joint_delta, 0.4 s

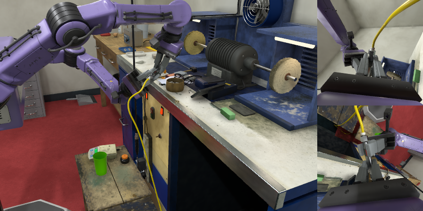R joints 132 16 29 51 136 110 113, 605 -185 1025, -12 39 -92, -65 67 37, 15. L joints 84 3 74 75 -92 63 42, 571 -212 1012, 44 -70 56, 47 -35 -81, 15. Torso joints 620. Camera 230 -1045 1301, 36 84 -41, 92 -40 1

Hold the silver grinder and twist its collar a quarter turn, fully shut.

R366474507293462771312485 L433359469230263750582485
